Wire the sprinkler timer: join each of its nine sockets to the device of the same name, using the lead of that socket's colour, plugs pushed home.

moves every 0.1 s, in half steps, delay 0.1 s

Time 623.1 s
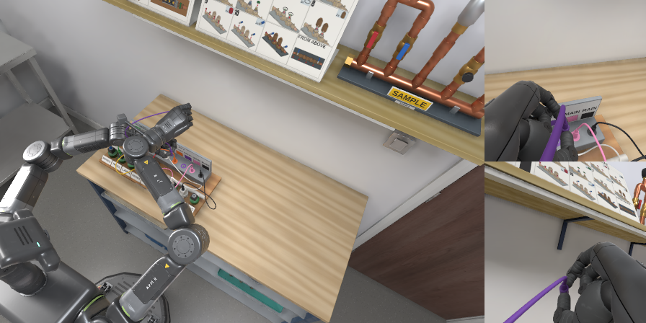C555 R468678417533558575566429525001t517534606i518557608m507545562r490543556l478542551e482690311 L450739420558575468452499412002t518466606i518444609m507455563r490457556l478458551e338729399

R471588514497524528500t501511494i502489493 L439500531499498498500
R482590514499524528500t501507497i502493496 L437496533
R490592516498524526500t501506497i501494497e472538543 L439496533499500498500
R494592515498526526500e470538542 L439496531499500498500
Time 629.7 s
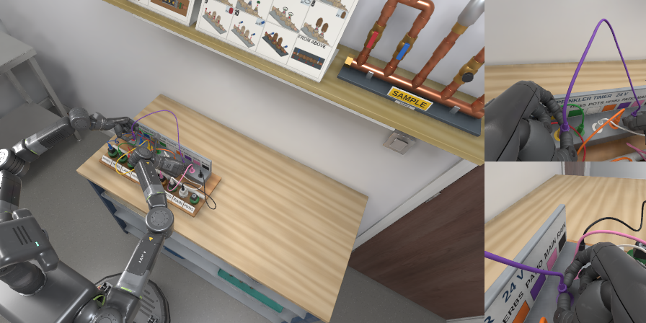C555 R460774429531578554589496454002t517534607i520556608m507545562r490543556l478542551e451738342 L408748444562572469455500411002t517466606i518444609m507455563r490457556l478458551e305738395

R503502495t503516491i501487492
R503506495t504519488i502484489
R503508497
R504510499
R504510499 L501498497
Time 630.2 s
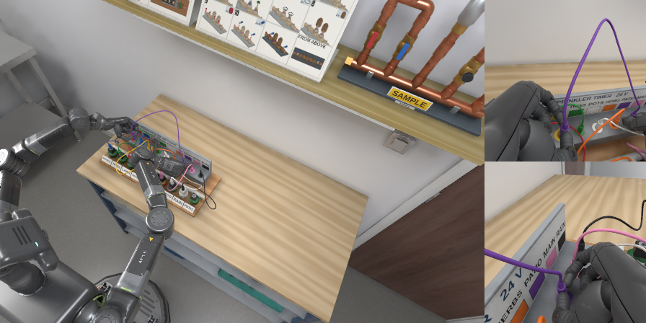C555 R460775429531578554589496454001t519534607i519556608m507545562r490543556l478542551e452739342 L408748443562572469455500411002t517466606i518444609m507455563r490457556l478458551e305738395

R504512499498500501500
L502498499499500498500
hold
hold
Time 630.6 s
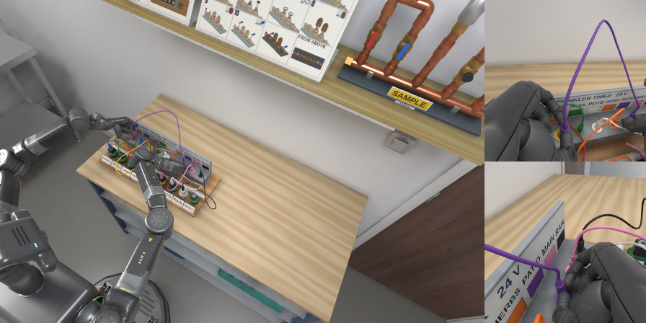C555 R460776429531578554589496455001t518535606i519556608m507545562r490543556l478542551e451739342 L408748443562572468455500411002t517466606i518444609m507455563r490457556l478458551e305739395

hold
hold
L501498497
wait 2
R504502499t501511495i502490494e498494501
R503498497t500501500i500499500
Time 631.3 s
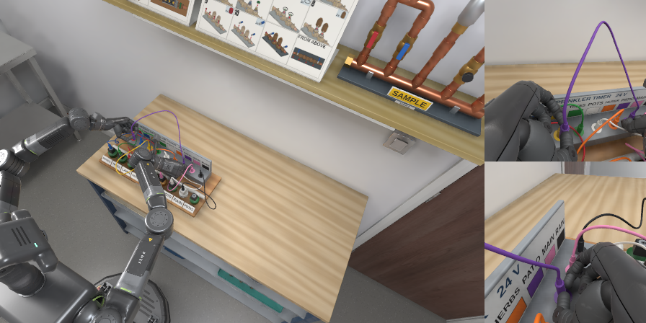C555 R460776429531579554589496454001t518535606i519556608m507545562r490543556l478542551e451740342 L408748443562572468455500411002t517466606i518444609m507455563r490457556l478458551e305739395

R503492497502500499500t500499500i500501500
R504486499504500501500t500498500i499502500
R503476501506500500500t501497500i500503500
R501472502507500502500t501497500
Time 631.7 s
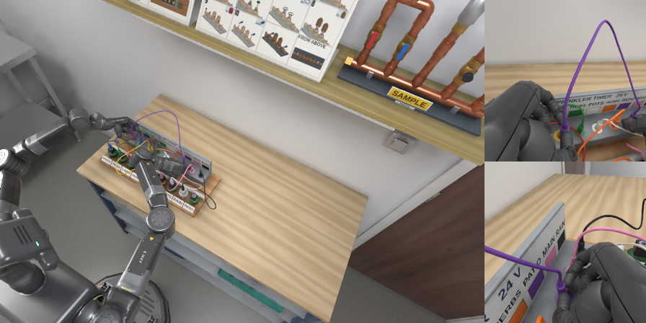C555 R460775429530578555589497454003t518533606i519557608m507545562r490543556l478542551e452738342 L408748444562572468455500411002t517466606i518444609m507455563r490457556l478458551e305739395

R500474500507500502500i500502500
R500480500507500502500t499500500i499503500m500499504r500499502l500499501
R499488498t499502500m500498507r500498506l500499503
R501494497m500498508r500498504l500499503
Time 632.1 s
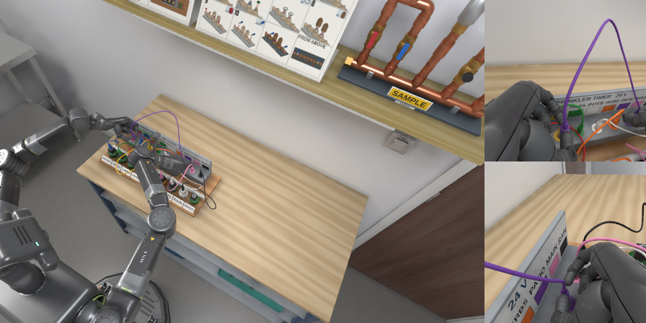C555 R460771430530576558589500454006t518531606i518561608m507545564r490543557l478541552e454736342 L408748444562572468455500411002t517466606i518444609m507455563r490457556l478458551e305739394

Rm499499507r500497504l501498506
Rr500498504l500499503
Rm500501503l500500503
Rt500504501i500495500r500501504l501500503
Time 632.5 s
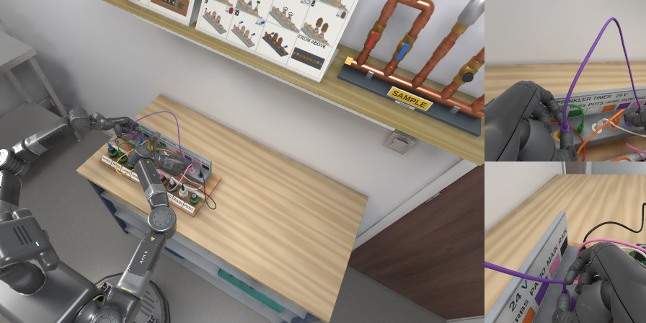C555 R460770430530576558589500454004t517533606i518562608m506543573r490539563l478539557e454736342 L408748444562572468455500411002t517466606i518444609m507455563r490457556l478458551e305739394

R500496500
Rt500502500i500498499m500500501
Rt501506496i502494496m500500499r500500499l500500499
R499500496t500499500i500499500m500500501r499500500l500499500
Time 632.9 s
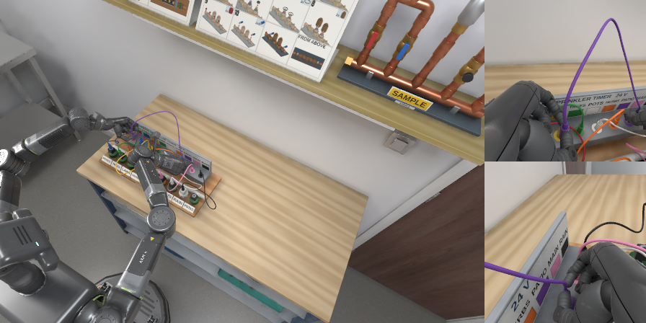C555 R460770430530576558589500454000t517536606i518558608m507544574r490540566l479539560e453736342 L408748444562572468455500411002t517466606i518444609m507455563r490457556l478458551e305739394

R501504496t500500499i500497499m499500500
R500510494t501508495i501491495m500500498r500500498l500500499
R500512494t502515490i503485490m500500497r500500497l501500497
R500516494t502514492i503487492m500500497
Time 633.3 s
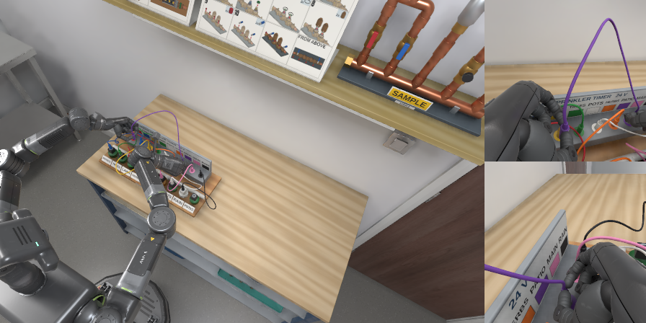C555 R460771430530575559589500454000t518537605i519555606m506544573r490540565l479539559e453737342 L408748443562572468455500411002t517466606i518444609m507455563r490457556l478458551e305739394

R503520495t501512494i503488494m500500497r500500497l501501497
R503524495t500511495i502490496m500500497r500500497 Lt502489495
R503528497t499510495i502491496m500500497l500500498
R504528499t498509496i501492497m500500497r500500497l500500498
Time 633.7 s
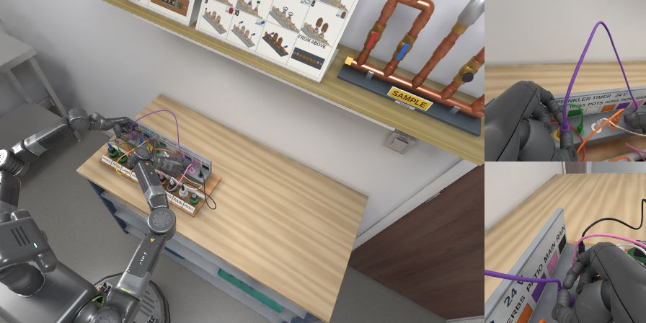C555 R459773429530575559589500454000t520538604i519553605m506544569r490540561l479540555e454738341 L408748443562572468455500411002t518466606i518444609m507455563r490457556l478458551e305739394

Rt499504499i500498500m500500497l500500498
Rt500505499m500500497r500501497l500501498
Rt500504500i500498501m500500497l500501498
hold
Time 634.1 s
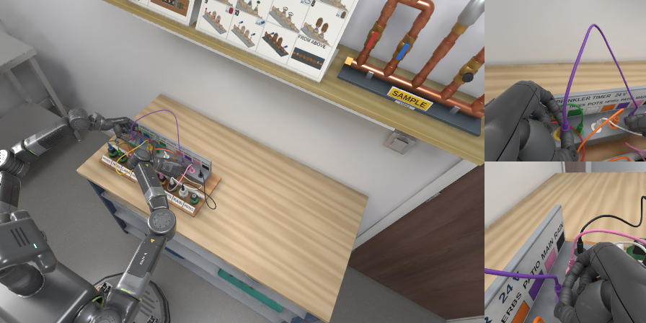C555 R459774429530575559589500454000t519540602i520552603m506544565r490540558l479540553e454739341 L408748443562572468455500411002t518466606i518444608m507455563r490457556l478458551e305739395

R507514502i500497501m500501499r500501499
R505502503t500501501i500500502m500500502r500500501l500500501
R503488501t499496503i499505504m500499507r500499504l501499505
R504480505t499493503i498509504m500499505r500499508l500499504
R504478505t499492503i498509503m500500508
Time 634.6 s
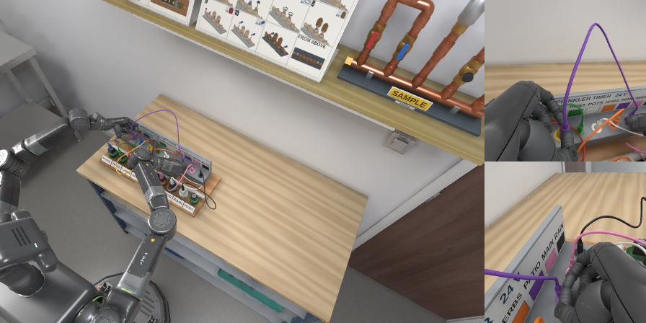C555 R459773429530575558589500454000t518540603i520553605m507544566r490541559l478540553e454738341 L408748443562572468455500411002t518466606i518444608m507455563r490457556l478458551e305739395

R503484503t500494502i499506501l500500502
R503490501t500498501i500502500r500500502
R503496501
Rl500500502
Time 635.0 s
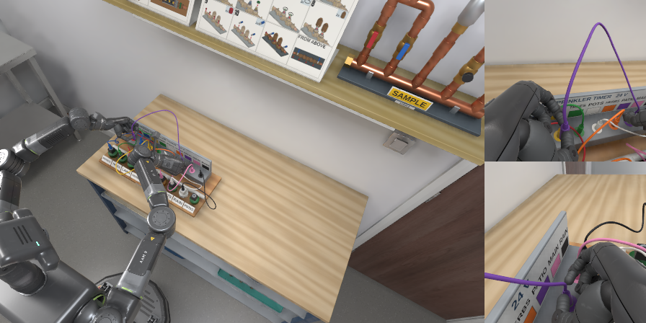C555 R460770430530576558589500454006t518532606i518562608m507543574r490540565l478540557e453737342 L408748444562572468455500411002t518466606i518444608m507455563r490457556l478458551e305739394

hold
hold
R503498495
Rt500503500i500497500l501499501
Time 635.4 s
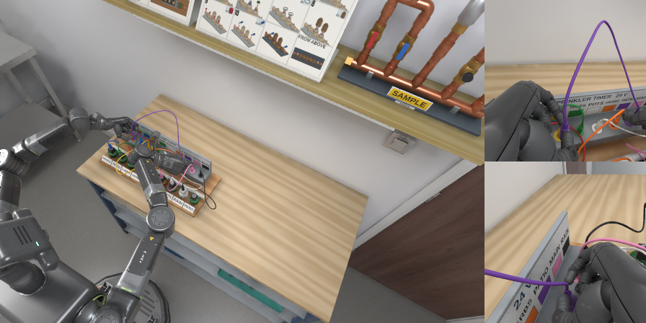C555 R460770431530576558589500454005t518532607i518562608m507544574r490540566l478540559e452737342 L408748444562572468455500411002t518466606i518444608m507455563r490457556l478458551e305739394

R501500496t500505500i500495500
R501502496t500504500
hold
R501500496t500500499i500497499
